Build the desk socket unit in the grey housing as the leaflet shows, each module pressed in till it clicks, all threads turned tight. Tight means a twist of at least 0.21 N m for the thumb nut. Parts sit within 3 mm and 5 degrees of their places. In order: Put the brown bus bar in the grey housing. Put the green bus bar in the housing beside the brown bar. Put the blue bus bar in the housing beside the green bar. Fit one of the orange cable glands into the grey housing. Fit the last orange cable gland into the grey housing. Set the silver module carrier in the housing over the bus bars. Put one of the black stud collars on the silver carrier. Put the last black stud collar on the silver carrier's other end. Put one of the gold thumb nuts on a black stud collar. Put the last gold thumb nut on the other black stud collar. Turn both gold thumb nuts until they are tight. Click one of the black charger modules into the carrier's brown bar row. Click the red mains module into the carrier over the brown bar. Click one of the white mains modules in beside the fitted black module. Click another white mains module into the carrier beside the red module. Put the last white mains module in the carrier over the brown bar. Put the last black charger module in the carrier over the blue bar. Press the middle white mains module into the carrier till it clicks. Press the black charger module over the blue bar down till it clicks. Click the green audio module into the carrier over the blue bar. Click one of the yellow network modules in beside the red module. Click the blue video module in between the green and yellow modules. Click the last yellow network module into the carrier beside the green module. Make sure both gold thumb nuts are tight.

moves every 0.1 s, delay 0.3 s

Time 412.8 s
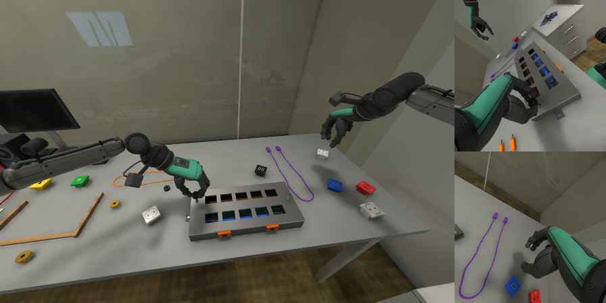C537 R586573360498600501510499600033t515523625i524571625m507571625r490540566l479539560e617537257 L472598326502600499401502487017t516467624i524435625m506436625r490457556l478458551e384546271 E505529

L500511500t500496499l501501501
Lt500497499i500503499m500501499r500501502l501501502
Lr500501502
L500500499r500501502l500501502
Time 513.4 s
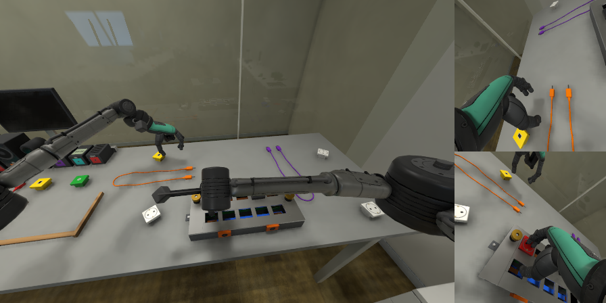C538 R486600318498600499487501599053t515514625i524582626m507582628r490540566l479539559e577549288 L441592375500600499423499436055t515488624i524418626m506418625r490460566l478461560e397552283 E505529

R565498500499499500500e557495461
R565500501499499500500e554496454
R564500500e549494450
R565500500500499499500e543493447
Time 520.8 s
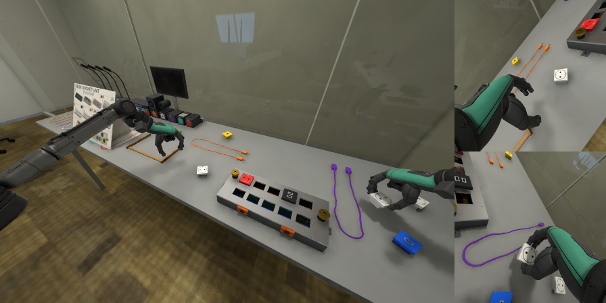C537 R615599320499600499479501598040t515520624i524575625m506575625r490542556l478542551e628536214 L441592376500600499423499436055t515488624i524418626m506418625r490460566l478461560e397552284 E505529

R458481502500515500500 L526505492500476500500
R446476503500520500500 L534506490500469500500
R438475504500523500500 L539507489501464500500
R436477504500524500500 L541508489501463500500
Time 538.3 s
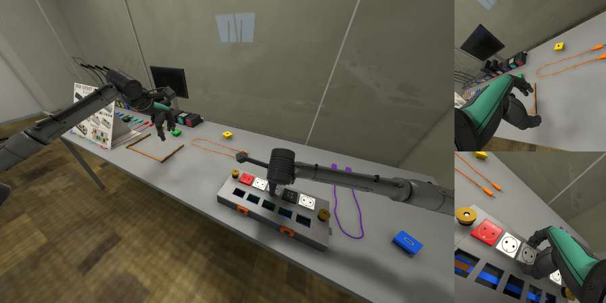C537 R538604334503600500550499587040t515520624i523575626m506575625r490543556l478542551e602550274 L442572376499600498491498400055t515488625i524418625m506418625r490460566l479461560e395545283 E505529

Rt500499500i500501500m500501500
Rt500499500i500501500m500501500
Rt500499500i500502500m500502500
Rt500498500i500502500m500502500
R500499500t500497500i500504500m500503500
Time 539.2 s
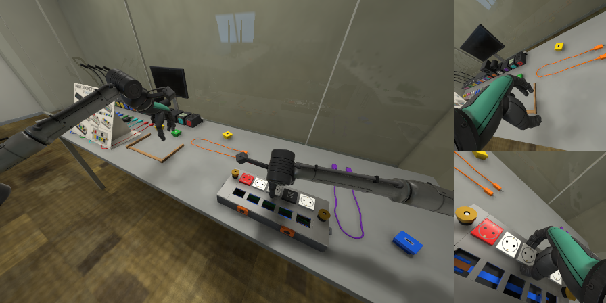C537 R538605334503600500550499587047t515516624i523578626m506578625r490543556l478542551e602551274 L442572376499600498491498400055t515488625i524418625m506418625r490460566l479461560e395545283 E505529

R486494476500500507500r500499503l501499504e505500495
R490504479r500498503e504502496
R496509491r500498503l500500502
R499513499r500499503
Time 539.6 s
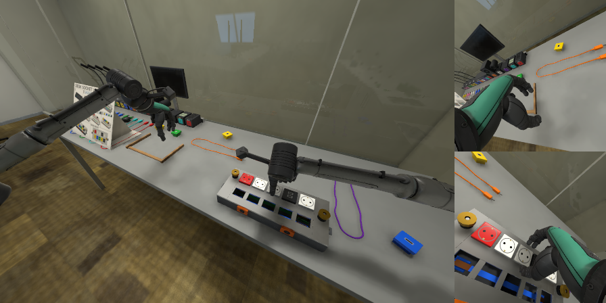C537 R537600332501600500550500587050t515515624i523579626m506579625r490541560l478541554e602549274 L442572376499600498491498400055t515488625i524418625m506418625r490460566l479461560e395545283 E505529

R499512501
R499512499m501501501r500501502l500500502
R499514499m501502501
R499515499i501500500
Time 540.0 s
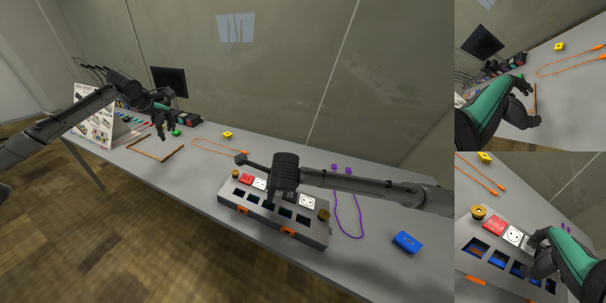C537 R535602328497600500550501587049t515515624i523579625m506578625r490539564l478540557e603550273 L442572376499600498491498400055t515488625i524418625m506418625r490460566l479461560e395545284 E505529

R499515499m501503502l501499501
Ri501501501
Rm502504503
Rm502505503
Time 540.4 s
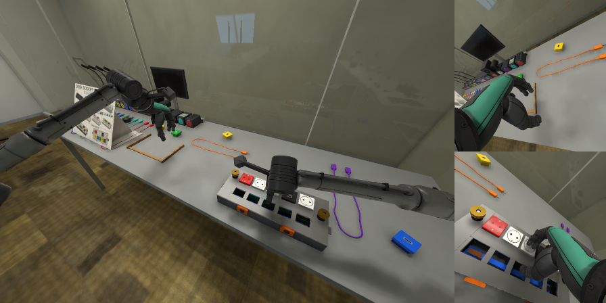C537 R535603329497600503550499586048t515515624i523578625m506577624r490540566l478540559e603551273 L442572376499600498491498400055t515488625i524418625m506418625r490460566l479461560e395546284 E505529

R499515499
R499513499m502505503 L500501501
R499502499m502506503 L499501492
R501490501495496500500 L498501479
R507482507496484500500 L497500464
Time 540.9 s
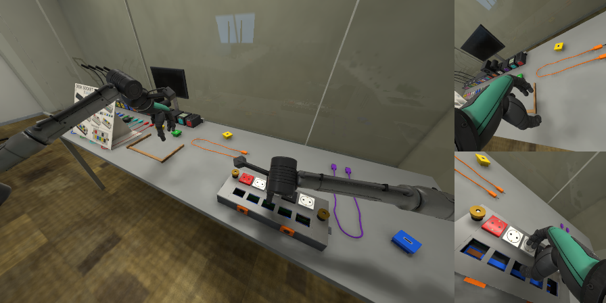C537 R535603329498600504551498586048t515515625i524578625m506577624r490540566l479539560e603551274 L442571376499600498491498400055t515488625i524418625m506418625r490460566l479461560e395546284 E505529

R513478512498470500500t500498500i500502500m500503500e526481478 L496498451500499500500e472493467
R518482513500462500500t500497500m499500499e530482469 L495497443e470490461
R520487514500460500500 L496498441e472488458
R520492516500460501500m499499499 L496500443
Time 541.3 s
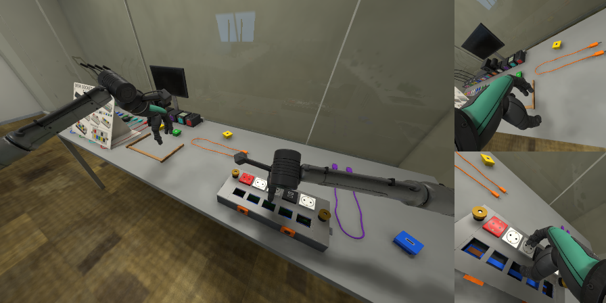C538 R536599328498600499543501590052t515515624i524579626m508582627r490540566l479539560e605549271 L441572367499600498491498400055t515488625i524418625m506418625r490460566l479461560e390545277 E505529

R520494517500460501500 L495501448
R520494517501460501500 L496500459
R519494517501460501500 L498499471
R519495517501460501500 L499500485
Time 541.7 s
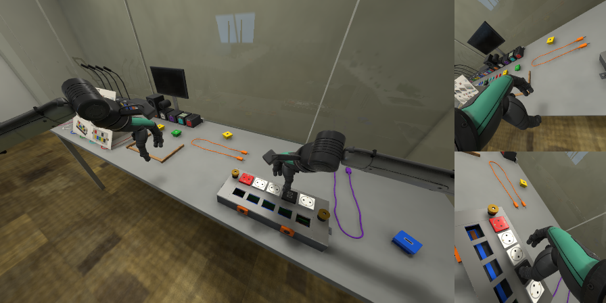C537 R543594334499600498490502599055t515512625i524581626m507582626r490540566l479539560e615544260 L439571345499600500492499400055t515488625i524418625m506418625r490460566l479461560e378541262 E505529

R519496517501460501500
R519496516501461501500
R517496515500463501500
R513496511501470501500e485501521
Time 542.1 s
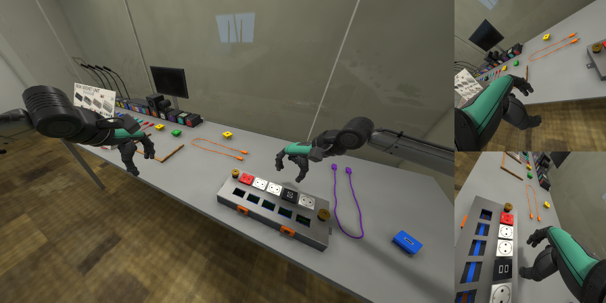C537 R551591341499600498438501579055t515512625i524581626m507582626r490540566l479539560e618543257 L438571332499600499492499400055t515488625i524418625m506418625r490460566l479461560e374537251 E505529

R508497507501478500500 L500500499
R505498503501488500500
hold
hold
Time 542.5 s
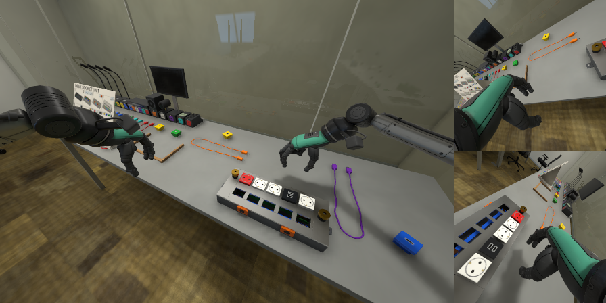C537 R557590347498600498408499539055t515512625i524581626m507582626r490540566l479539560e613545263 L438571332499600498492498400055t515488625i524418625m506418625r490460566l479461560e374537251 E505529

hold
B501501500
B502503501
B505507501
B508512502
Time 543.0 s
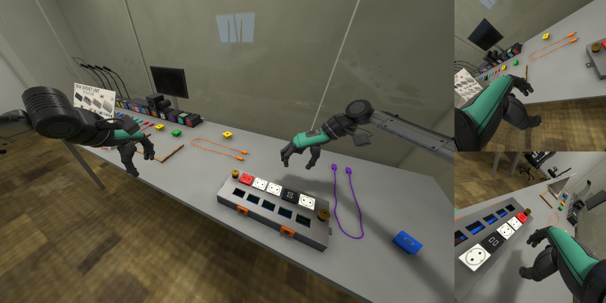C537 R559590348498600499404498529055t515512625i524581626m507582626r490540566l479539560e611545266 L438571332499600498492498400055t515488625i524418625m506418625r490460566l479461560e374537251 E505529

B512517502
B514521503
B517524504
B520528505
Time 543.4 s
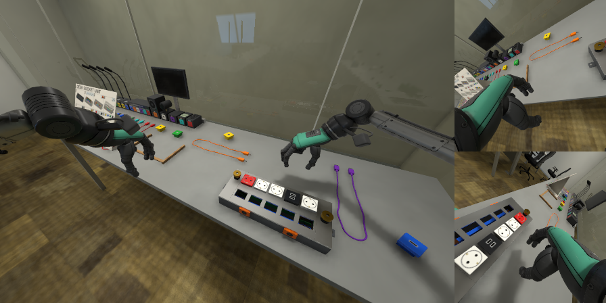C537 R559589348498600499404498529055t515512625i524581626m507582626r490540566l479539560e610545266 L438571332499600499492499400055t515488625i524418625m506418625r490460566l479461560e374537251 E505529

B523532505
B525536505
B527539506
B529542507
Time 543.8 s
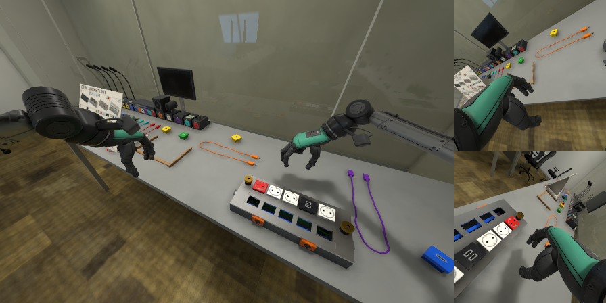C537 R559590348498600499404498529055t515512625i524581626m507582626r490540566l479539560e611545266 L438571332499600499492498400055t515488625i524418625m506418625r490460566l479461560e374537251 E505529

B531545507
B533548507
B536551508
B538554509
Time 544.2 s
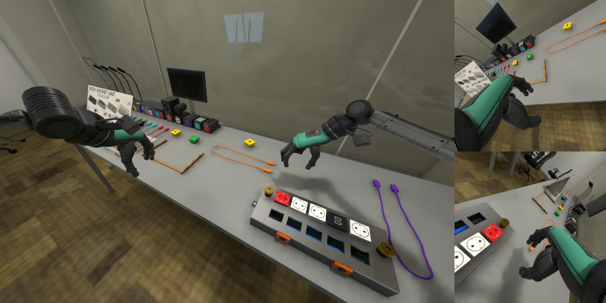C537 R559590348498600499404498529055t515512625i524581626m507582626r490540566l479539560e611545266 L438571332499600498492498400055t515488625i524418625m506418625r490460566l479461560e374537251 E505529

R499500501 L499500501 B539557509
B540559509
B541560509
B543561509
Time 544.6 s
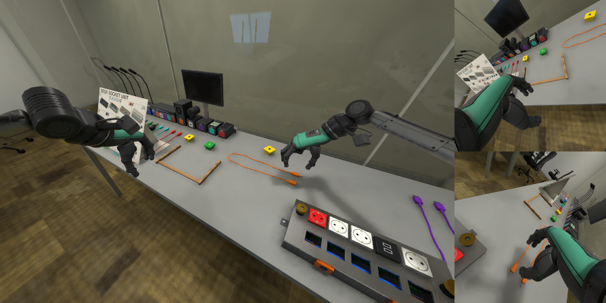C537 R559590348498600499404498529055t515512625i524581626m507582626r490540566l479539560e611545266 L438571332499600498492498400055t515488625i524418625m506418625r490460566l479461560e374537251 E505529

B544563510
B544564510
B544565510
B545566510
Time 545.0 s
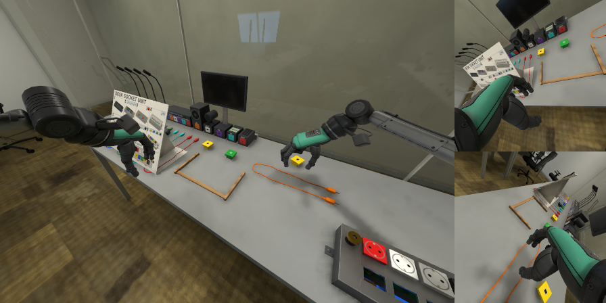C537 R559590348498600499404498529055t515512625i524581626m507582626r490540566l479539560e611545266 L438571332499600498492498400055t515488625i524418625m506418625r490460566l479461560e374537251 E505529

B546566511
B545566510
B545565510
B545565510
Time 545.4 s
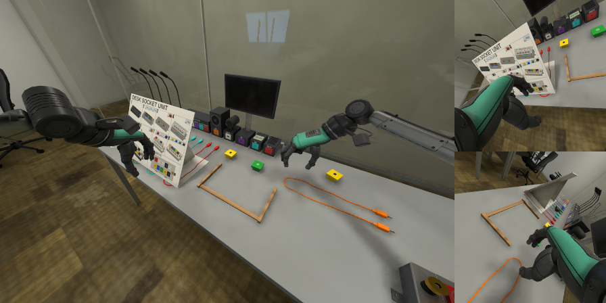C537 R559590348498600499404498529055t515512625i524581626m507582626r490540566l479539560e611545266 L438571332499600498492498400055t515488625i524418625m506418625r490460566l479461560e374537251 E505529

B544564510
B543563510
B542561510
B541559510
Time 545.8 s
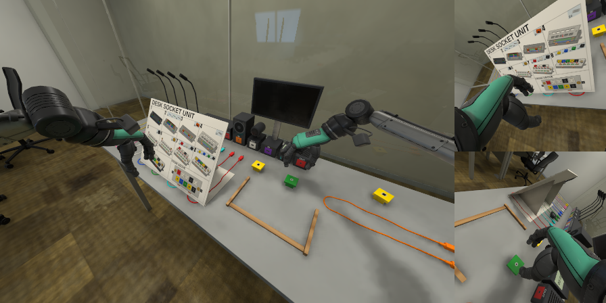C537 R559590348498600499404498529055t515512625i524581626m507582626r490540566l479539560e611545266 L438571332499600498492498400055t515488625i524418625m506418625r490460566l479461560e374537251 E505529

B540558509
B539556508
B537553508
B535550508
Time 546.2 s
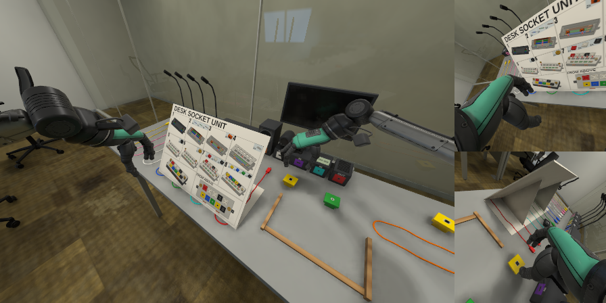C537 R559590348498600499404498529055t515512625i524581626m507582626r490540566l479539560e611545266 L438571332499600498492498400055t515488625i524418625m506418625r490460566l479461560e374537251 E505529

B533548508
B531545507
B529542506
B527538506
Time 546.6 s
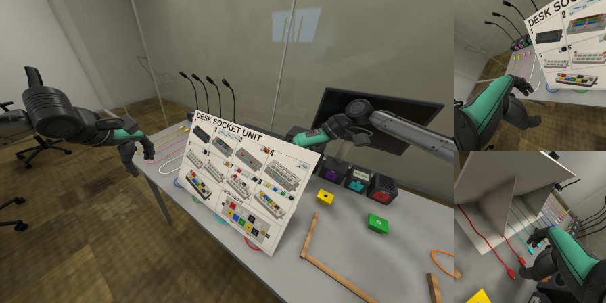C538 R559590348498600499404498529055t515512625i524581626m507582626r490540566l479539560e611545266 L438571332499600498492498400055t515488625i524418625m506418625r490460566l479461560e375537250 E505529

B524535505
B521531505
B519527504
B516523504
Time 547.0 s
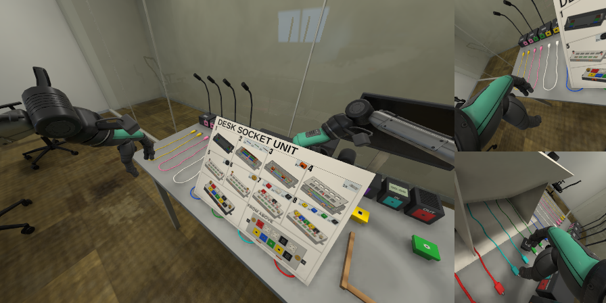C537 R559590348498600499404498529055t515512625i524581626m507582626r490540566l479539560e611545266 L438571332499600498492498400055t515488625i524418625m506418625r490460566l479461560e375537250 E505529

B513519503
B511515502
B508511502
B505507501
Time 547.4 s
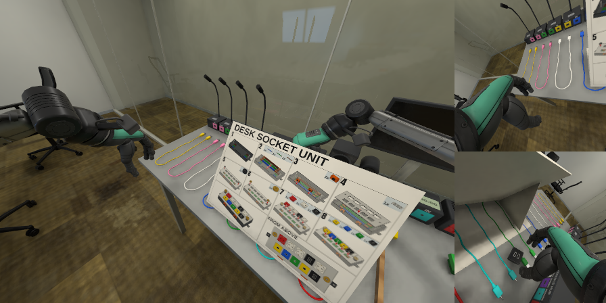C537 R559590348498600499404498529055t515512625i524581626m507582626r490540566l479539560e611545266 L438571332499600498492498400055t515488625i524418625m506418625r490460566l479461560e375537251 E505529

hold
hold
hold
hold
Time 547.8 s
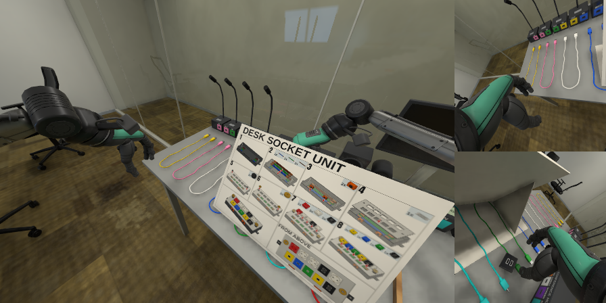C538 R559590348498600499404498529055t515512625i524581626m507582626r490540566l479539560e611545265 L438571332499600498492498400055t515488625i524418625m506418625r490460566l479461560e375537250 E505529

hold
R500502500
R502513495500500499500
R504526491501500498500
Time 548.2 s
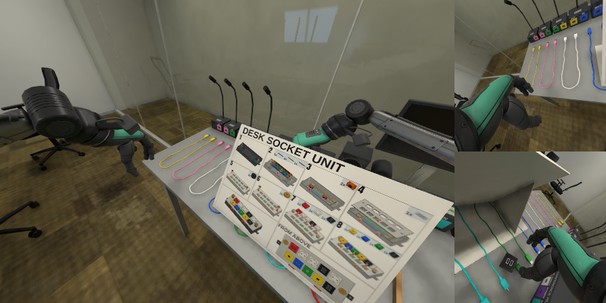C537 R559590348498600499404498529055t515512625i524581626m507582626r490540566l479539560e611545266 L438571332499600498492498400055t515488625i524418625m506418625r490460566l479461560e374537251 E505529

R504533492
R503530496
R501519499
hold
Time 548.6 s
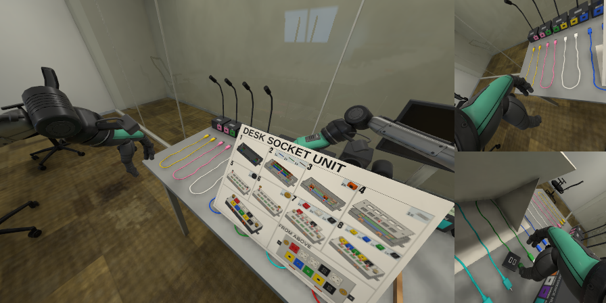C537 R559595346499600499404499529055t515512625i524581626m507582626r490540566l479539560e612547264 L438571332499600498492498400055t515488625i524418625m506418625r490460566l479461560e374537251 E505529

hold
hold
hold
hold
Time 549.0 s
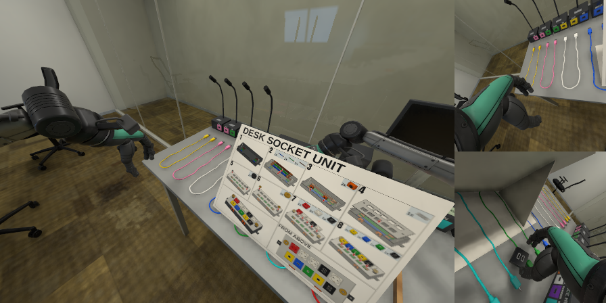C537 R560603345500600500404500529055t515512625i524581626m507582626r490540566l479539560e612550263 L438571332499600498492498400055t515488625i524418625m506418625r490460566l479461560e374537251 E505529

R500509499
R500518499499500500500
R500521499
R500516500
R500512499
R500508499t500503500i499497500m500497500
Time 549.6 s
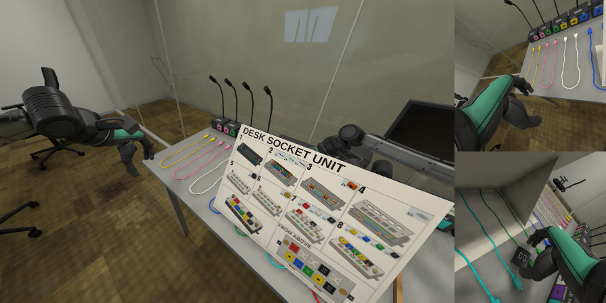C537 R560607345500600499404500529055t515512625i524581626m507582626r490540566l479539560e612551263 L438571332499600498492498400055t515488625i524418625m506418625r490460566l479461560e374537251 E505529

R500505500t500509500i499491500m500491500
Rt500502500i500499500m500499500e500497501
Rt501509499i500496499m500496499r500500499l500500499
Rt500499500i500495500m500496500r499500500
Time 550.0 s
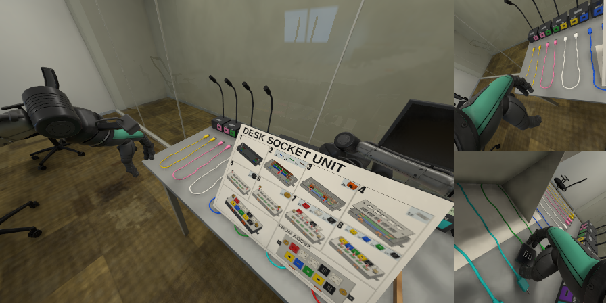C537 R560612345499600499404500529054t515512625i524581626m507582626r490540566l479539560e611553263 L438571332499600498492498400055t515488625i524418625m506418625r490460566l479461560e374537251 E505529

Ri500494500l500501500
Rt500504500i500499500m500499500
Rt501516498i500498499m500498499r500501498l500500498
R500499500t502524495i499494498m499495497r500500497l500500497
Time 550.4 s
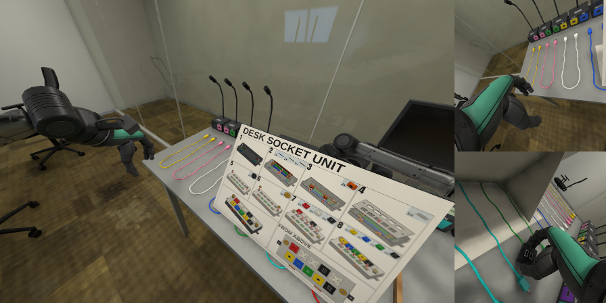C537 R560613345500600499404500529043t515518624i524575626m507576625r490540565l479539559e611552264 L438571332499600498492498400055t515488625i524418625m506418625r490460566l479461560e374537251 E505529

R500492500t502522495i499490498m499491497l501500497
R500483500t502521495i499487498m499488497r500500497l501501497
R500475500r500500497
R500474499l500500498
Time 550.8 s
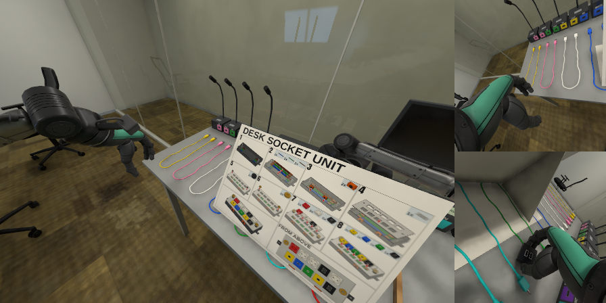C537 R560613345500600499404500529041t515520624i524576626m507576625r490540564l478539558e611552264 L438571332499600498492498400055t515488625i524418625m506418625r490460566l479461560e374537251 E505529

R500476500m500489497r500501497l500500498
R500480500
R499487500r500501497l500501498
hold
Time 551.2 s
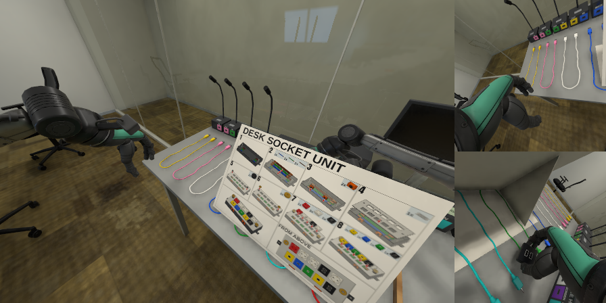C537 R560604345500600499404500529040t515521624i524575626m506575625r490540560l479540555e612550263 L438571332499600498492498400055t515488625i524418625m506418625r490460566l479461560e374537251 E505529

hold
Rr500501499l500501499
L497499497
L484499485
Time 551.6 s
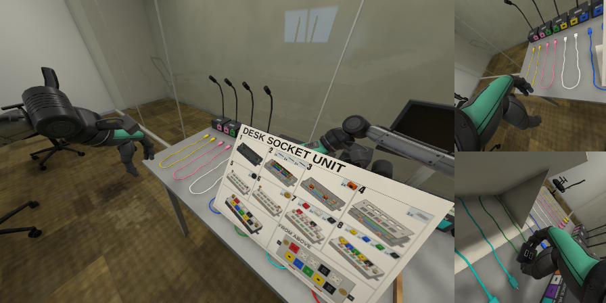C537 R560599345500600499404500529040t515520624i524575626m506575625r490541557l478541552e612548263 L438571332499600498492498400055t515488625i524418625m506418625r490460566l479461560e374537251 E505529

Rr500501499 L471499473
R500499499 L476499477
L490499489
hold
hold
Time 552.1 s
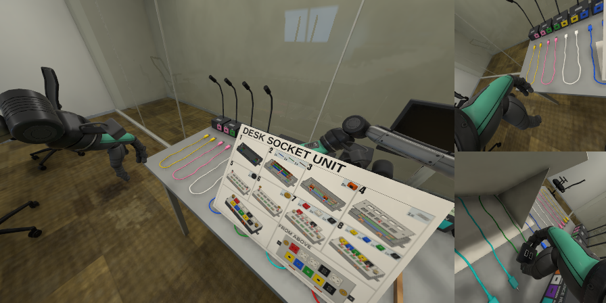C538 R560599345500600499404500529040t515520624i524575626m506575625r490542556l478542551e612548263 L432571326499600498492498400055t515488625i524418625m506418625r490460566l479461560e372533240 E505529

hold
hold
B499498498
B495493492
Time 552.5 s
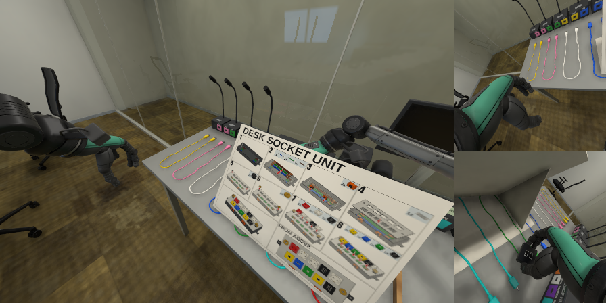C537 R560599345500600499404500529040t515520624i524575626m506575625r490543556l478542551e612548263 L429571324499600498492498400055t515488625i524418625m506418625r490460566l479461560e372531236 E505529

B489486484
B484479475
B479472467
B474467460
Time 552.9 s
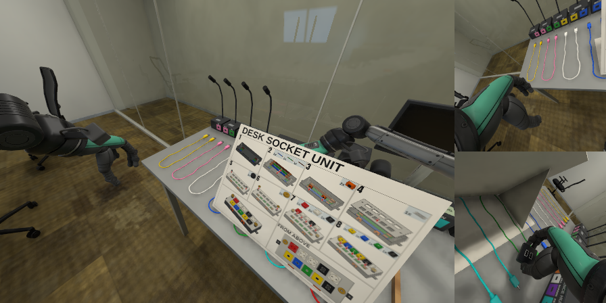C538 R560599345500600499404500529040t515520624i524575626m506575625r490543556l478542551e613548263 L430571324500600498492498400055t515488625i524418625m506418625r490460566l479461560e373531236 E505529

B470462455
B468459451
B466457448
B465457447
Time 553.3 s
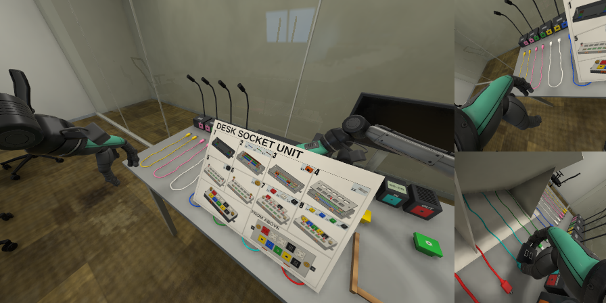C538 R560599345500600499404500529040t515520624i524575626m506575625r490543556l478542551e612548263 L430571324499600498492498400055t515488625i524418625m506418625r490460566l479461560e372531236 E505529

B465458448
B467460451
B470463454
L498500500 B475467460
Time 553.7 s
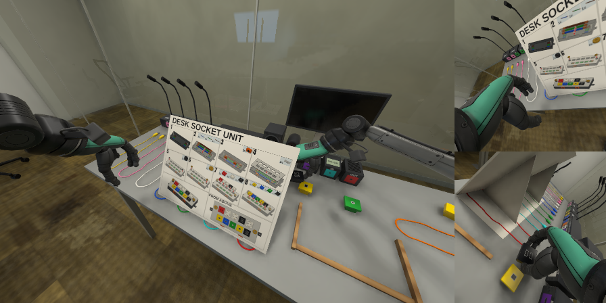C537 R560599345499600499404500529040t515520624i524575626m506575625r490543556l478542551e612548263 L429571324499600498492498400055t515488625i524418625m506418625r490460566l479461560e371531236 E505529

B479472466
B484478474
R498500501500500499500 B489485483
B495493492
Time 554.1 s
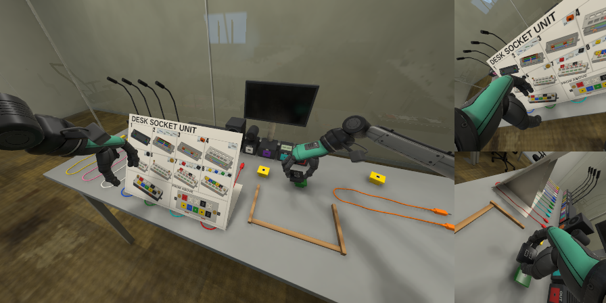C537 R560599345499600499404500529040t515520624i524575626m506575625r490543556l478542551e612548264 L429571324499600499492498400055t515488625i524418625m506418625r490460566l479461560e371532237 E505529

hold
hold
hold
hold
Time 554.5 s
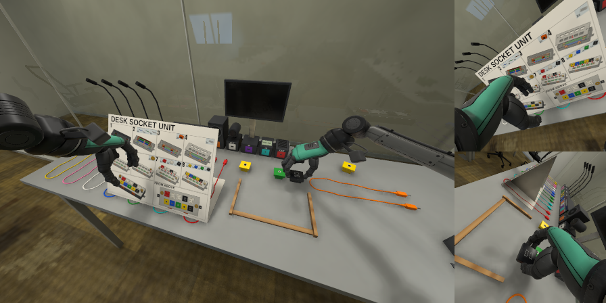C537 R560599345500600499404500530040t515520624i524575626m506575625r490543556l478542551e612548264 L429570324499600499492499400055t515488625i524418625m506418625r490460566l479461560e371531237 E505529

hold
E495500
E474502
E442505
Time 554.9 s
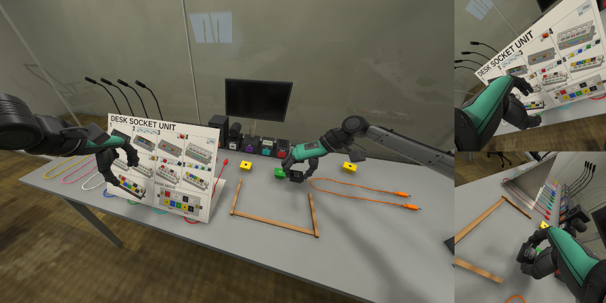C537 R560599345500600499404500529040t515520624i524575626m506575625r490543556l478542551e612548263 L429571324499600498492498400055t515488625i524418625m506418625r490460566l479461560e372531236 E505529

E407508
E383510
E376510
E388509
